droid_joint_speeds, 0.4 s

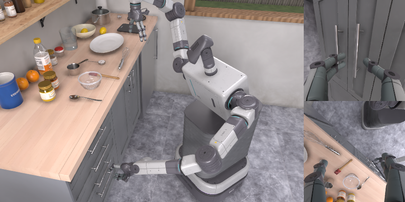R joints 46 143 4 88 -36 115 93, 403 -397 720, 0 0 -100, 0 100 0, 126, tips 0 -75 146, 12 74 147, -12 74 147. L joints 96 18 -105 66 -135 10 40, 781 -68 67, 59 -60 -55, 39 -39 84, 41, tips 0 30 145, 12 -28 146, -12 -28 146. Torso joints 56. Camera 1087 818 1312, -43 -66 -61, -84 54 0

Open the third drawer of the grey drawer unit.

[0.00, 0.00, 0.00, 0.00, 0.00, 0.00, 0.00, 0.00, 0.000, 0.000, 0.000, 0.000, 0.000, 0.000, 0.000, 0.000, 0.000, 0.31, -0.90, -1.29, -1.03, 0.59, -0.66, 0.75, 0.82, 0.000, -0.027, -0.008, 0.000, 0.022, -0.005, 0.000, 0.022, -0.005, 0.000]
